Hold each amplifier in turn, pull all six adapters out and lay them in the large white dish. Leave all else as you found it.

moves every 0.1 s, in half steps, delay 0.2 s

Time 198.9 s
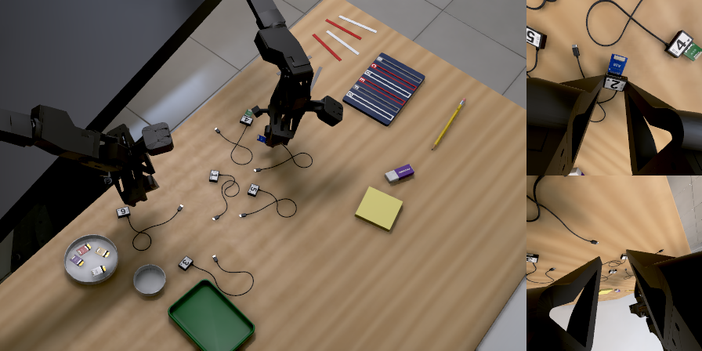C557 R474802440546586523482484597031 L529813474481598493508508599024

R577482556479518483500
R584482565478520477500 L505482493496498499500
R594484573481522473500
R603486581482524467500
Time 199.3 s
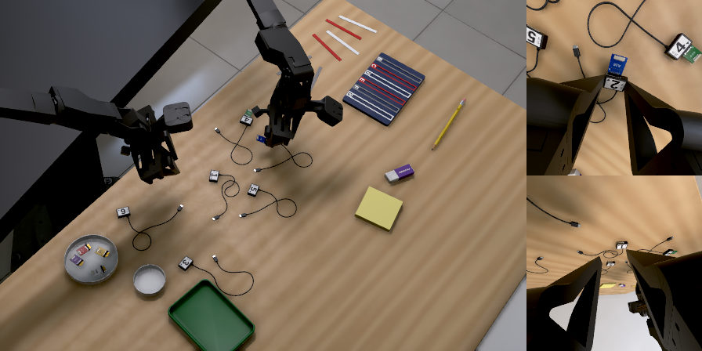C557 R485802448552585507495495600031 L529813474481598493508509599024

R610486586487524462500
R615486590491524459500
R614488586497522458500
R608492575499518460500
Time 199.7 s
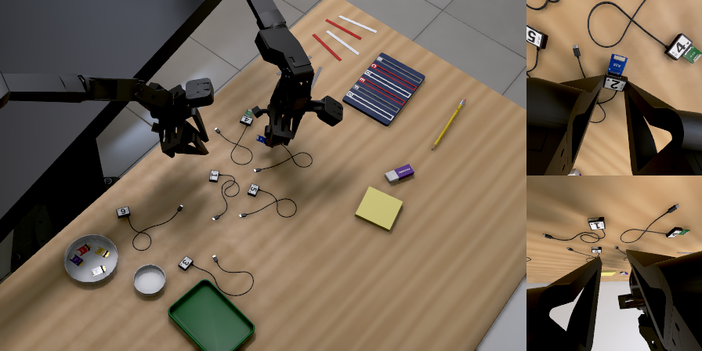C557 R501803460566575492511501599031 L529813474481598493507509599024

R592498549501512469500
R572500526501508480500
R548494510
R531486503503504491500
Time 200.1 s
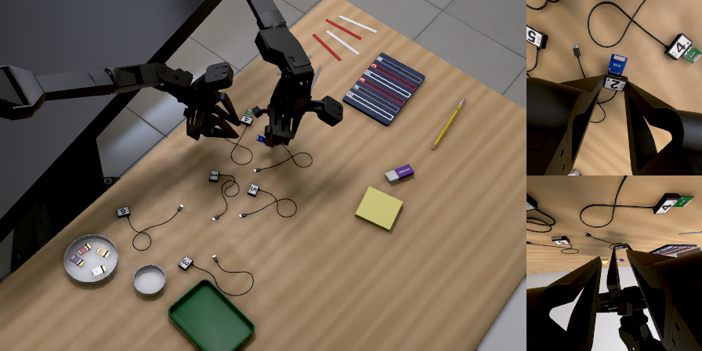C557 R515807470576564486519499598031 L529813474481598493507509599024

hold
hold
hold
hold
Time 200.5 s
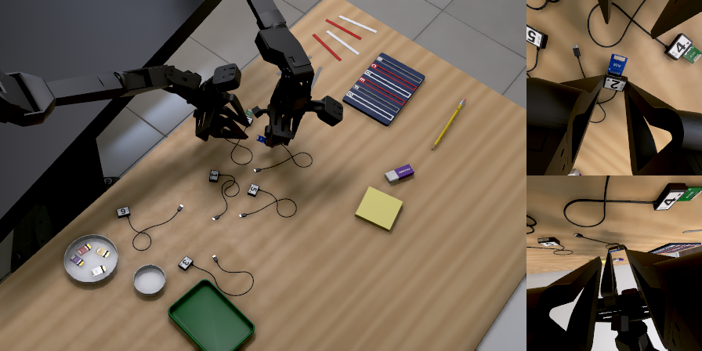C557 R517808470576563485520499598031 L529813474481598493507509599024

hold
R516478499501500494500
R522480498500500490500
R532486495498500488500
R537490493496500489500
R539494491
R537494492
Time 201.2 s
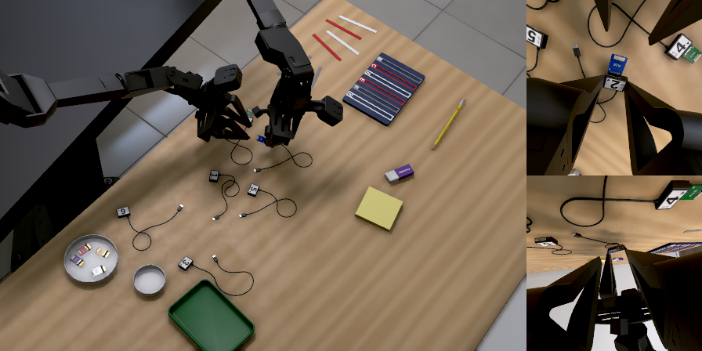C557 R519809470578561484520500598031 L529813474481598493507509599024

R529490493
R524486496503502495500
hold
R512476500503502495469
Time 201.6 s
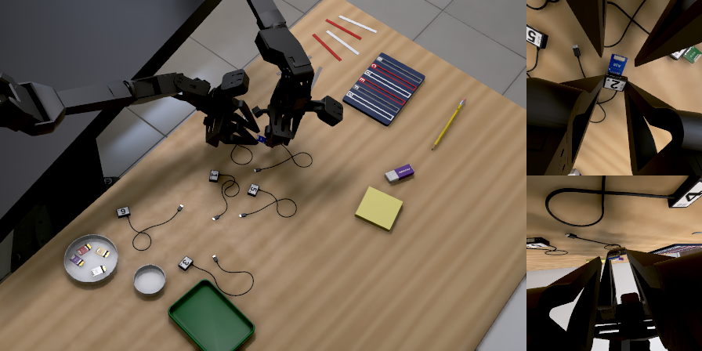C557 R524812469578560483520501598031 L529813474481598493507509599024

hold
L505482495
hold
hold
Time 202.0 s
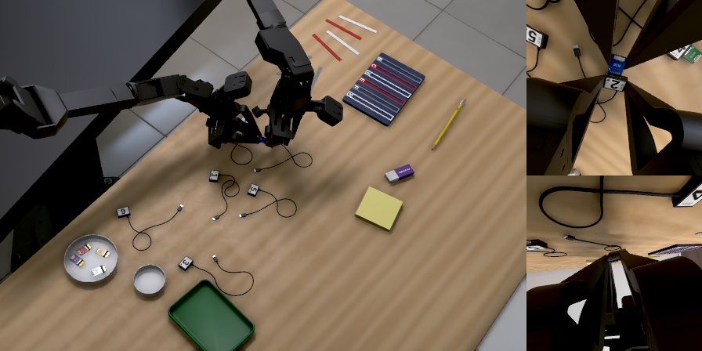C557 R524812469578560483520501598014 L529813474481598493507509599024

hold
R504456510503498493500 L518482497496498499500
R499440518505498491500 L529482501495496497500
R495436527505496491500 L539484503495494497500
R490432538505494491500 L550484508495492495500
R490430546 L559484512495490495500
R487430553 L568486517495488495500
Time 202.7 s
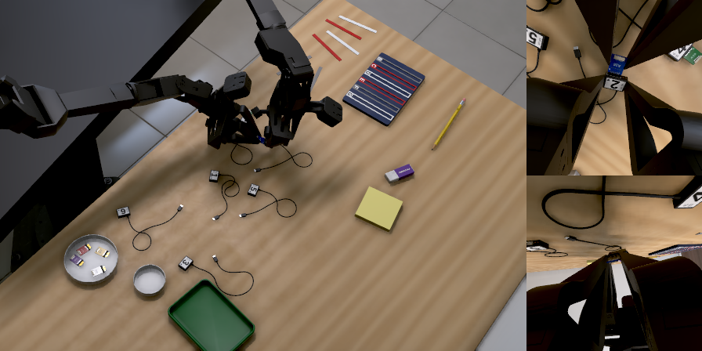C557 R524812469578560483520501598014 L528813473480598493507509599024

R484430558506492489500 L574486520
R482430562506490489500 L581486522495486493500
R481430566 L585486524
R484434560505490491500 L575486521495486495500
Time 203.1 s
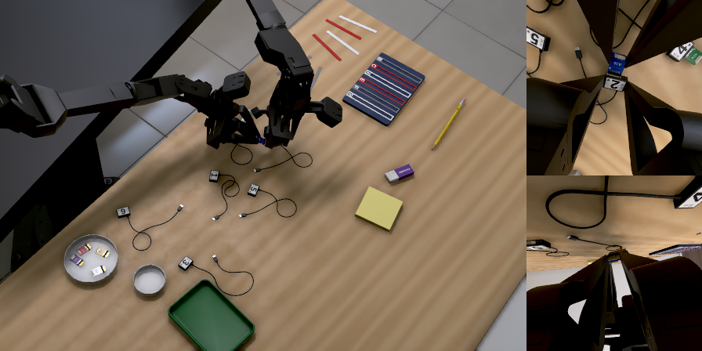C557 R522811471579559484519501598014 L533814474482598492505509599024

L534484506
hold
hold
hold
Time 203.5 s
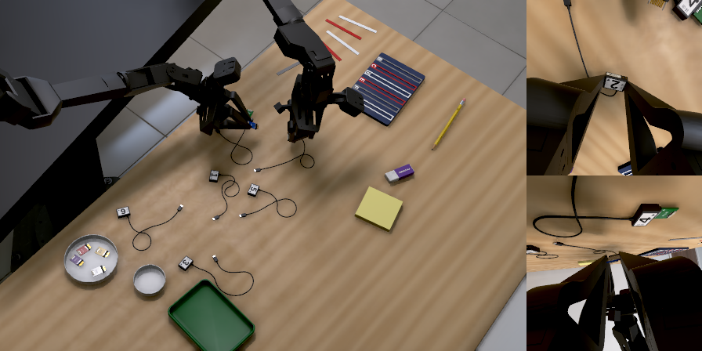C557 R519812477579560487516501599014 L540814478483598491500509600024

hold
R500438490505506493500 L501468492493506493500
R486440478505512495500 L501456492490512490500
R464440456506524497500 L498454490489522482500
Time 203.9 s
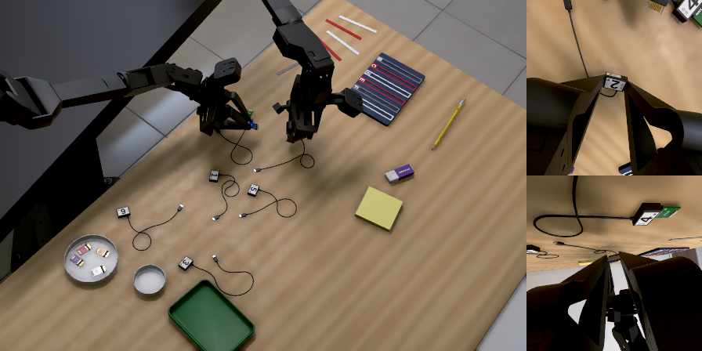C557 R519812476579560486517501599014 L540814478483598491502509600024

R442440437506532501500 L495446485488530476500
R425442420507540503500 L493448481487538474500
R416446411509544505500 L488456480487542472500
R414450405507548507500 L489460482487544472500
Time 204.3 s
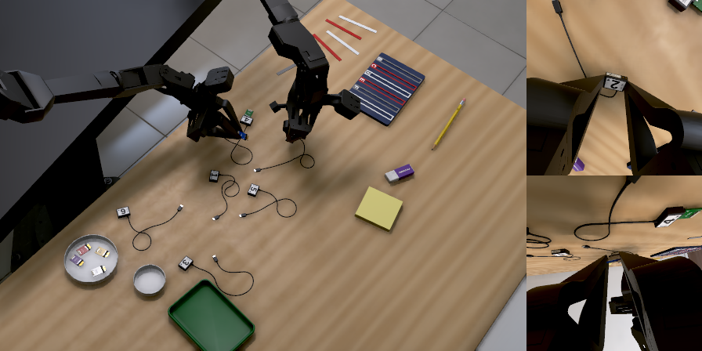C557 R510811467573563475532500595014 L539814477490599491516510598024

R414454403508548509500 L491458481487542472500
R412456402508546509500 L493458483487542472500
R412456402507542507500 L493458483487542472500
R410450400506532501500 L493458481485544472500
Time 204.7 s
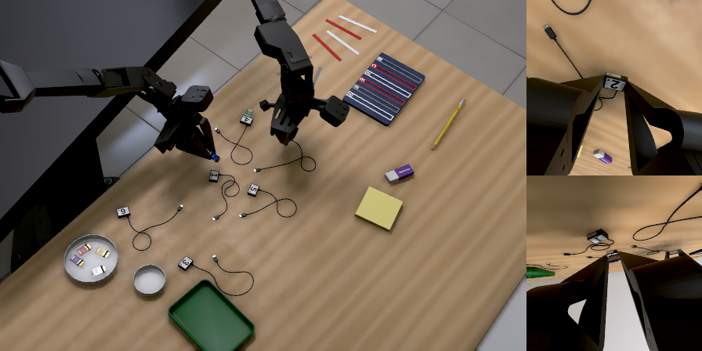C557 R495811453559569459556501583014 L537815476500599490541509591024

R410444400504520497500 L493458481485544472500
R407444398 L493462481487540472500
R409448396 L495468483488534476500
R407456394 L494490487491524483500
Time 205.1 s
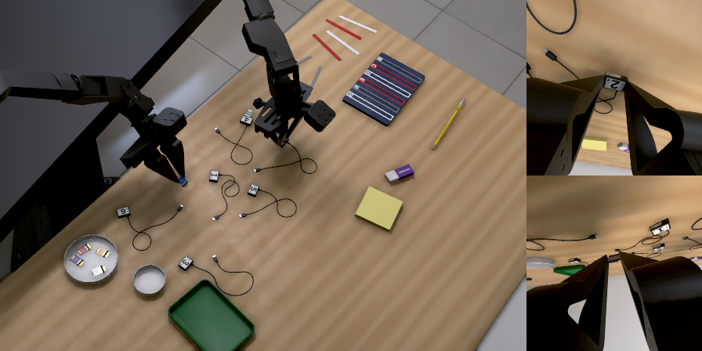C557 R479808437551572452567502574014 L535816475509599486562506578024

R407462394501500494500 L494508491496516490500
R406470392 L499506494
R404478393 L501502494497504496518
R404484391499498496500
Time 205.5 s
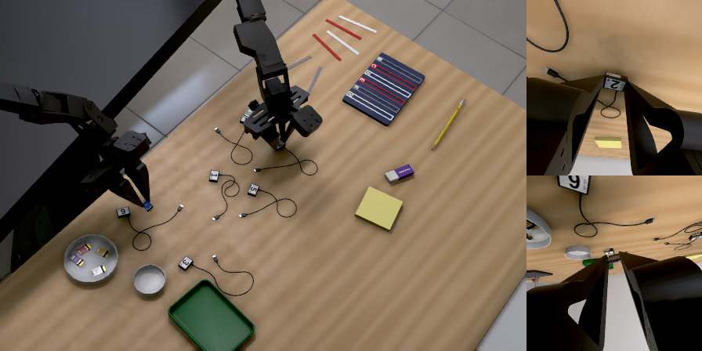C557 R463805420551571451568502573014 L534819475513598483571503571024

R406492392 L501492494
R414500403499498496500 L501468492495502497500
R425510418 L501444492491502495500
R445516443 L499426494491504495500
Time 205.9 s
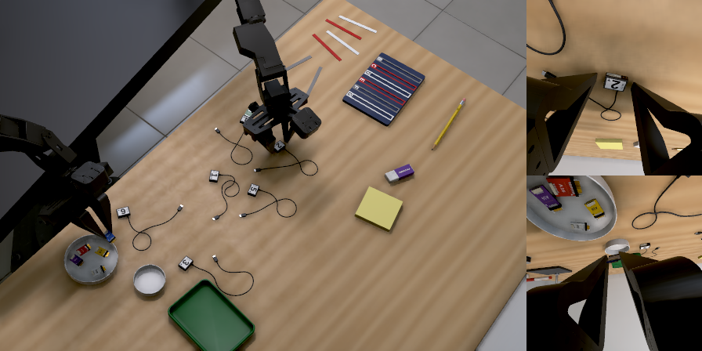C557 R448805402551571451568502573014 L534820475514598483571502571042

R466518465498498500500 L493410497491508497500
R485510484 L490406500489518496500
R495504495 L485414505489528496500
L481428509489538496500
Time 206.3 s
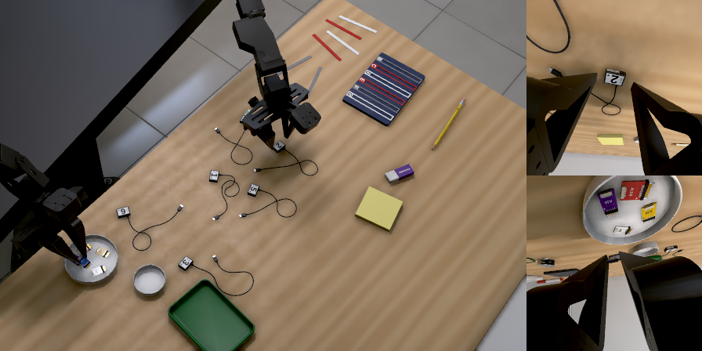C557 R440808395551571451568502573014 L533815476513598482574502568042

L480436512489544496500
L478442514489546496500
L481444518489546496500
L479446518489544496500
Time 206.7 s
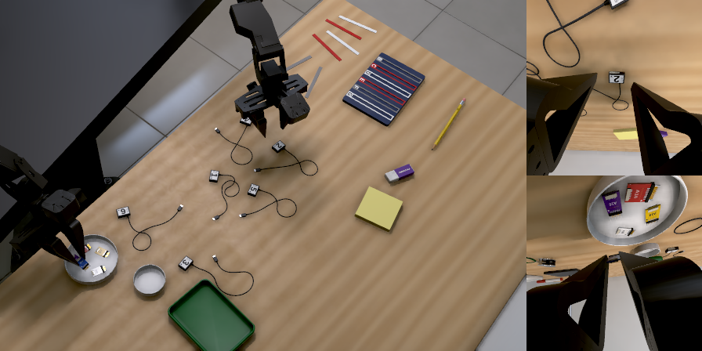C557 R440809395551571451568503573014 L528810479508597478590503544042

L479448518489544496500
L477450518489546498500
L476452516489546498500
L479454518489546498500
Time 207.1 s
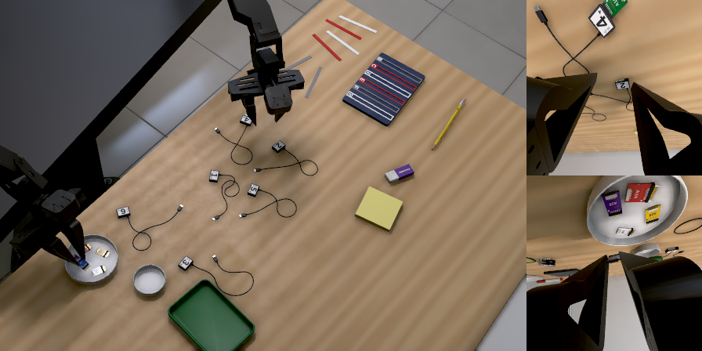C557 R440809395551571451568503573014 L524808483503597476598503522042

L479454518489546496500
L477458518489546498500
L474460517491546497500
L474466517491544497500
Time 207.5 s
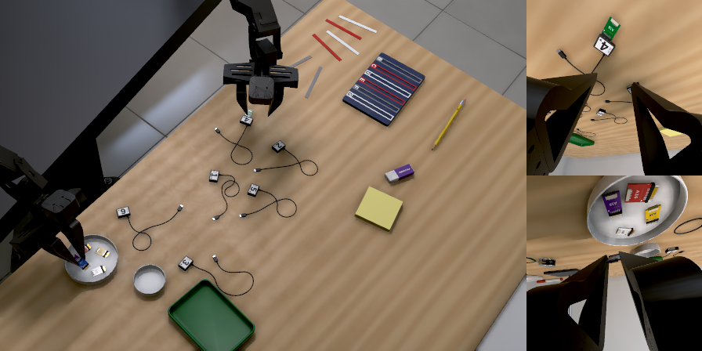C557 R440809395551571451568503573014 L520807487496597475600503494042

L476472516493540497500
L482490511494530499500
L487508506496520501500
L494508499
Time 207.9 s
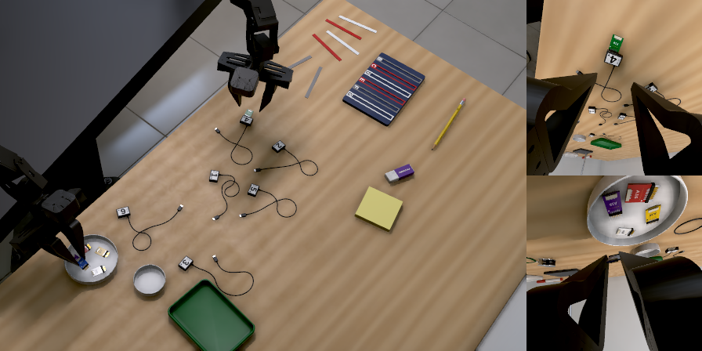C557 R440809395551571451568503573014 L516807490490597476595502470042

hold
hold
hold
hold
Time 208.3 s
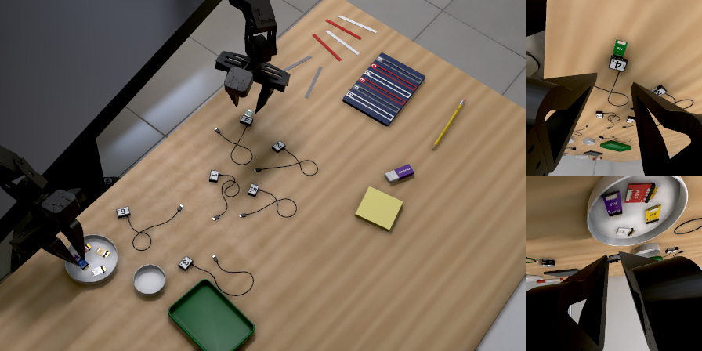C557 R440809395551571451568503573014 L515809491489596476594503466042

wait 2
R504500499500500498500 L502502498
R506504501499502496500 L502510498
R510512500501504494500 L504526499
R513520504501506494500 L506536497500498498500
R515524505501506494500 L506542497
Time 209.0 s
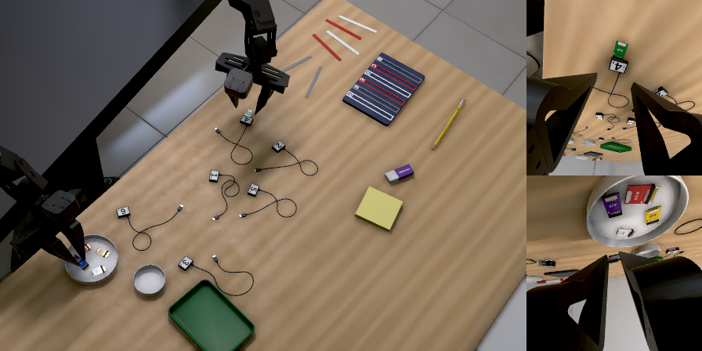C557 R440810395551570450569501572014 L515811491488596476594503466042

R515524505499506494500 L505540495
R515514505499504494500 L505530495
R515506504 L503518493
hold
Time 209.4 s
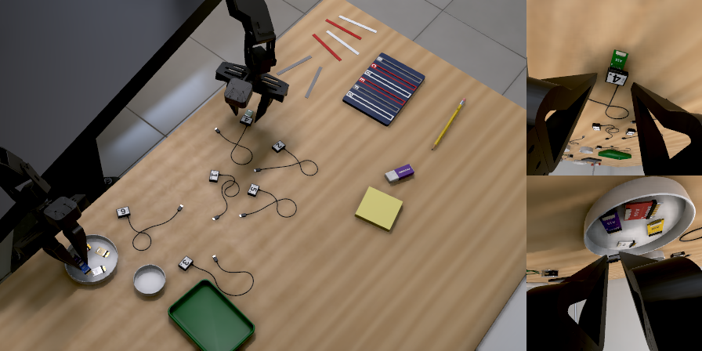C557 R441815395550570448572500569014 L516818491489597476594502466042

hold
hold
R511492502499500496510 L501498496498500500460
R511492502499500496508 L501498496498500500460
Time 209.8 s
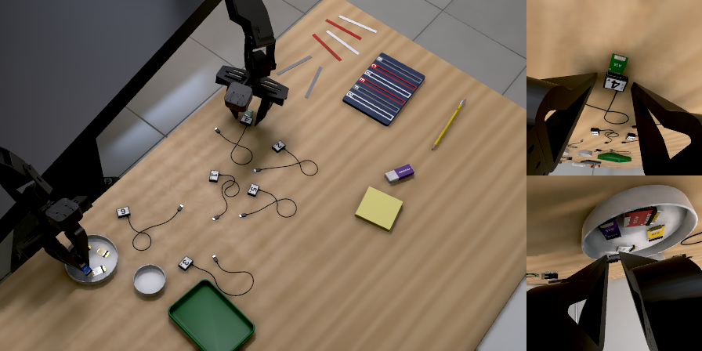C557 R441816395550570448572500569014 L516820491489597476594502466043

L509496494496498499476
hold
hold
hold
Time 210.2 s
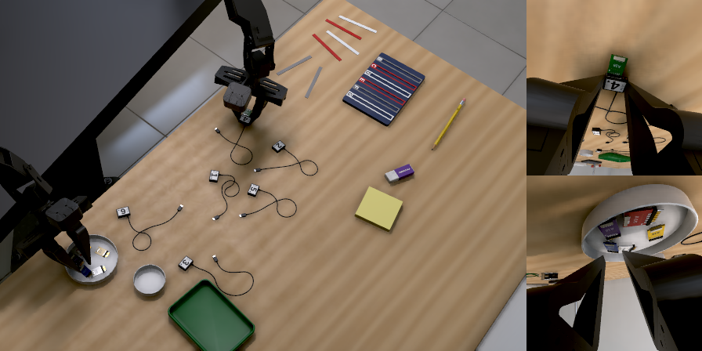C557 R441816395550569448572500569022 L515820490489596476594502467024

hold
R509480505 L509474492495500497500
R507466507501500496500 L510452486493500497500
R502448512 L509438482493496497500
R502434514 L506430479495490497500
R505436517 L504444479501478496500
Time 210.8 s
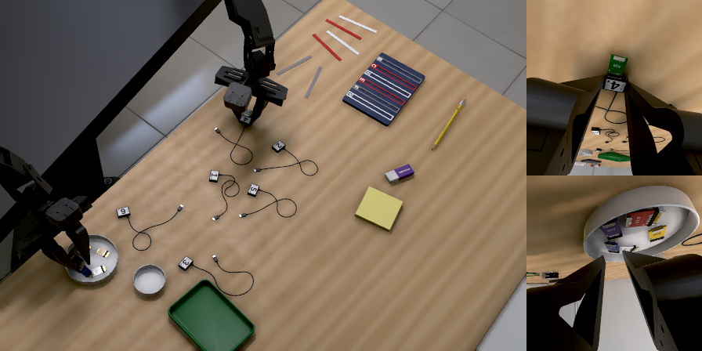C557 R440814395549570448572501569022 L515819490489597477594503467024

R510444521503502493509 L499464482508470499500
R527458538505500493500 L493476483512464498500
R543468562 L493482485516462499500
R564470590507496493500 L496488487518460499500
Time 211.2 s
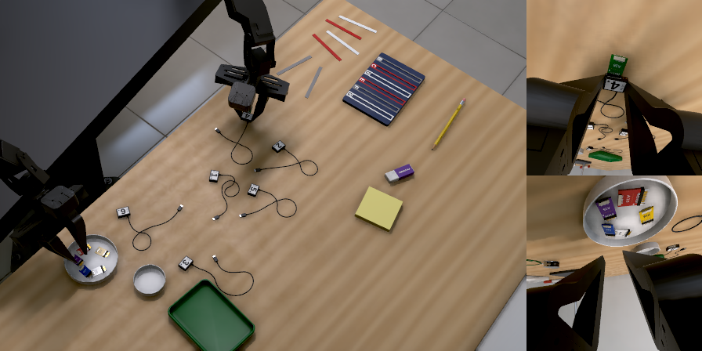C557 R440807398549570448572501569031 L515815489492598481598505483024

R576472611507494493500 L496486487518460499500
R582470622509494492500 L497484484516458499500
R583470628508496490500 L497482484516458499500
R583472628510496490500 L497482482516458499500
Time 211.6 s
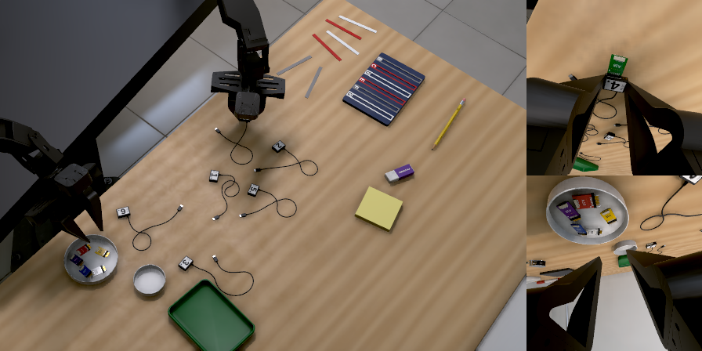C557 R450803413552570452570496571031 L514815489495599491599506508024

R583476628510494490500 L497482484516458499500
R585478627510494490500 L495482485516458499500
R585478627508494490500 L494482487518458499500
R585480629508494490500 L496482487518458499500
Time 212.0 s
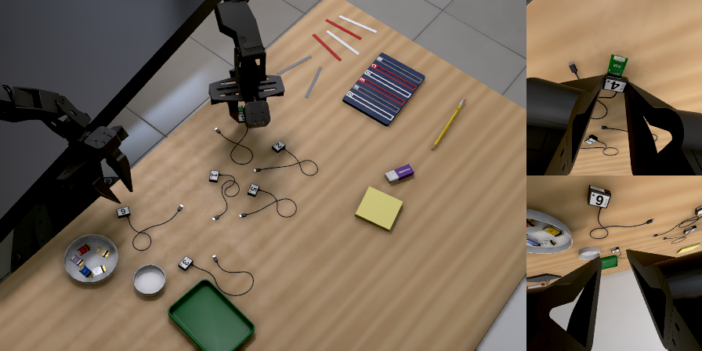C557 R463801432557570457568490573031 L513815488495600501594504534024

R585480629510494490500 L496484487518458499500
R586484631510494490500 L495484485516458499500
R586486631510494490500 L493484485516458501500
R586488631510494490500 L491482485516458501500
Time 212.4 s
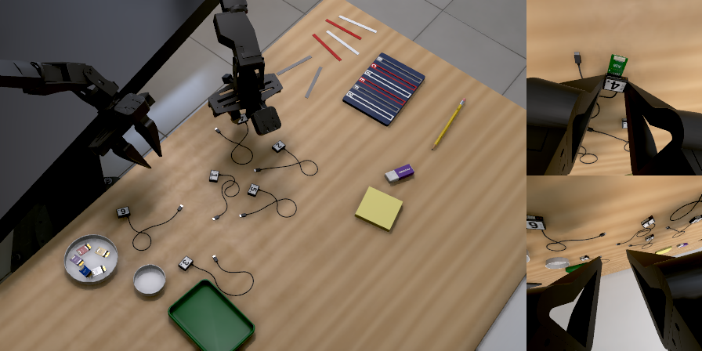C557 R476800452560570462564485575031 L513814487494599512582499557024

R584490632510494490500 L491482485516458501500
R583492628510494490500 L493482485516456501500
R579496618511494492500 L493482485516458499500
R573502593511496492500 L496480487514462500500
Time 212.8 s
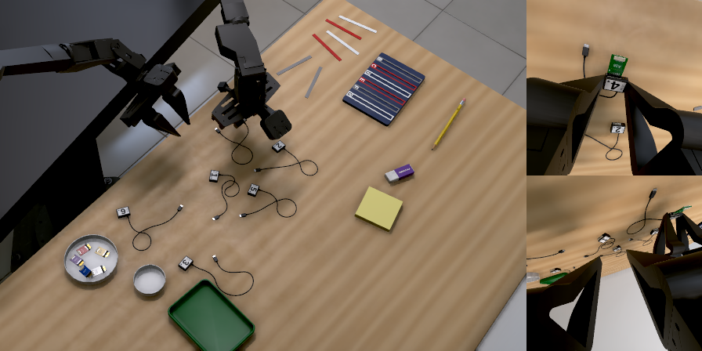C557 R487801469564569466562480576031 L512814486490598520568493573024

R564506562 L498480488510468500500
R548502532 L500480490506478501500
R535494514505500495500
R523486504
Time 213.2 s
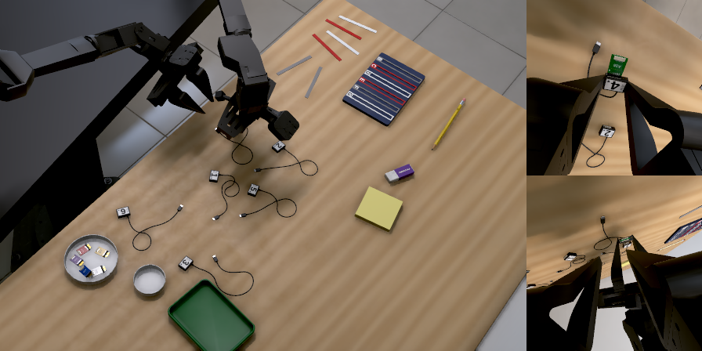C557 R499805484566569471559476577031 L510813485485595527550484585024

hold
hold
hold
hold
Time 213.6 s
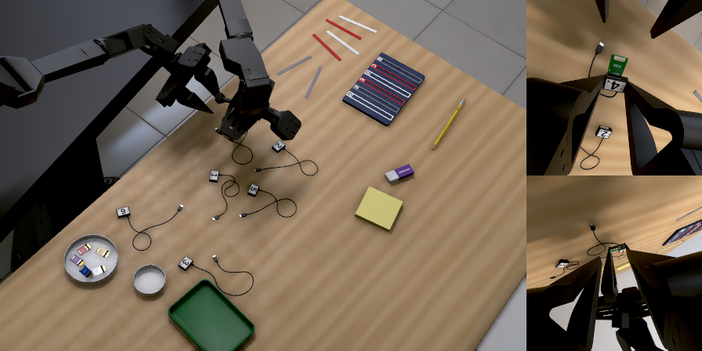C557 R500806484566569471559476577031 L511813485484595527549484586024

R514480500499498494500
R519482495497498492500
R529490491492498491500
R536494488492498491500
R538500487
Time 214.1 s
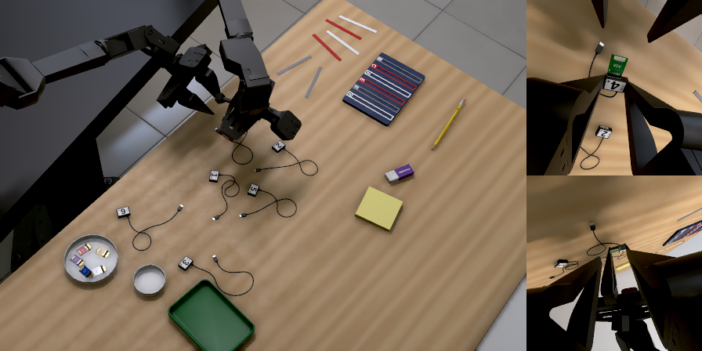C557 R502807483567568470558477578031 L511813485484595527549484586024

R536498488
R531494491
R524488496
R516484499
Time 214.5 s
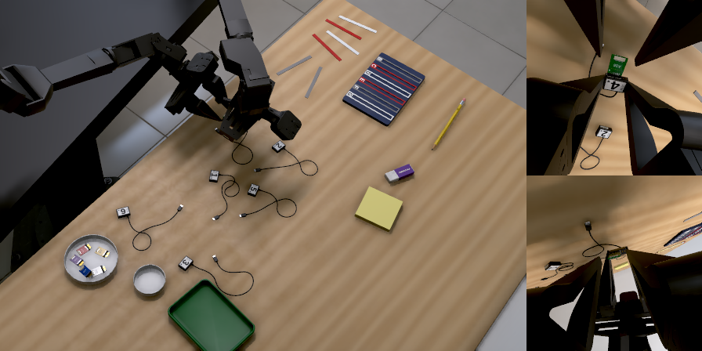C557 R506810482568566468557479579031 L511813485484595527549484586024

R511480502503500495469
hold
hold
hold
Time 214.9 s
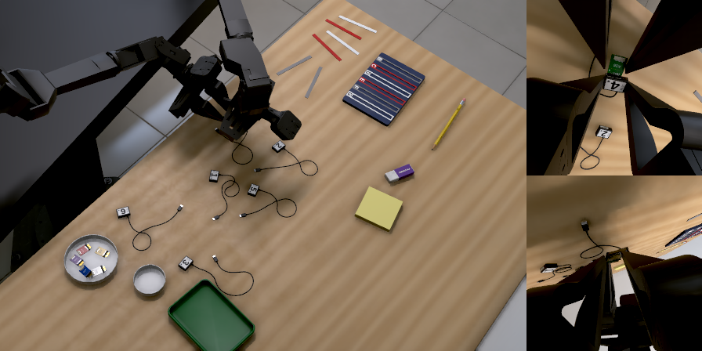C557 R507811481568566468557479579014 L511813485484595527549484586024

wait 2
R501458516503498493500 L513486496496498499500
R493442532505496491500 L522488496496496499500
R487436543505494491500 L530490497495494497500
R481434554507492491500 L538490497
R476432563507490491500 L545492500495492495500
R472432572507488491500 L549492502
R469430578507486491500 L553492503495490495500
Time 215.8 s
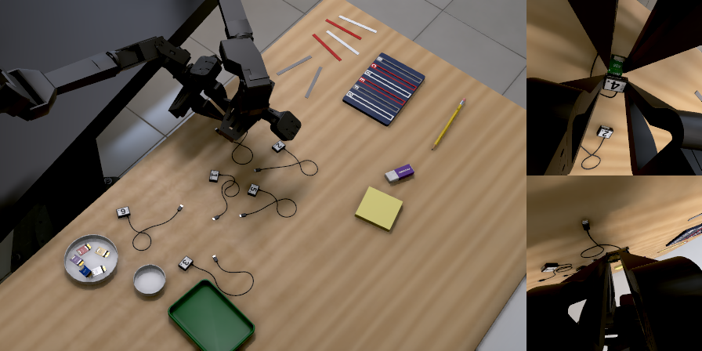C557 R507811481568566468558479579014 L511813484483595527549484586024

R464428583 L558494504
R464428585508484490500 L558492504493490495500
R476436559 L538488497
L515486493493498497500
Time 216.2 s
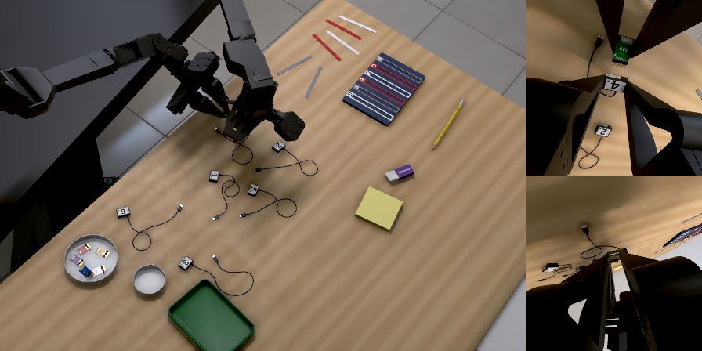C557 R502810490570566472553479582014 L517814485483595526545484588024

L503486491
hold
hold
R505442491505502493500 L503472493491506497500
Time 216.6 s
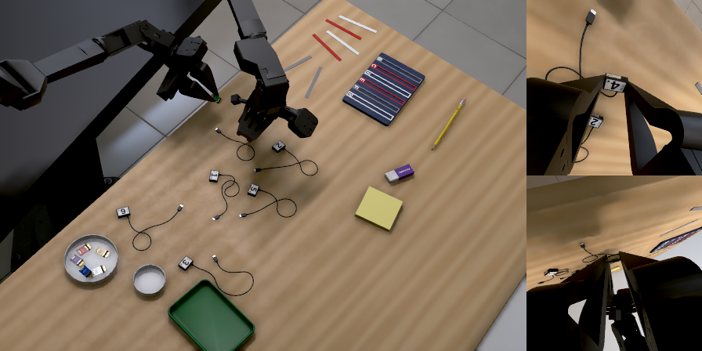C557 R500809492570566473552479583014 L519814485484595525544484588024

R494442477503504493500 L503464493487512496500
R479442447502510498500 L503460493483524495500
R461442417500514500500 L503452491479532494500
R449446393497518505500 L499454492474540492500
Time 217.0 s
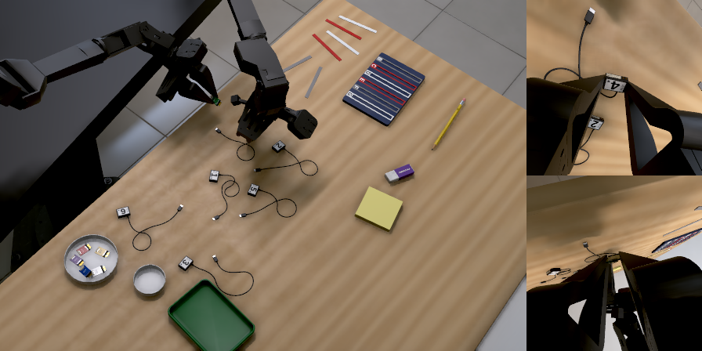C557 R499810490569566472553480582014 L519816486484595525547485587024

R441450380495520507500 L497462494474544492500
R434456376495520507500 L497464494474546492500
R427460375495520507500 L499464496474546492500
R424458377495518505500 L499464496474544492500
